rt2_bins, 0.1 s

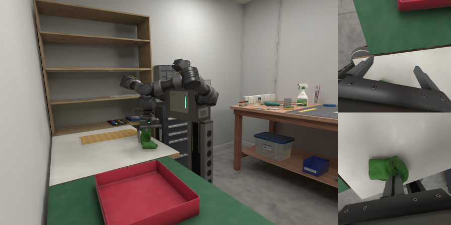R 427 -37 112, 0 3 -100, -36 -93 -3, 4. L 565 219 127, 0 0 -100, 86 -51 0, 110. Base. Camera 1147 1106 461, -63 -76 -17, -77 64 -3

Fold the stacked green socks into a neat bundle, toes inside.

0 134 137 120 126 128 118 253 128 128 128 128 128 128 0 128 128 128
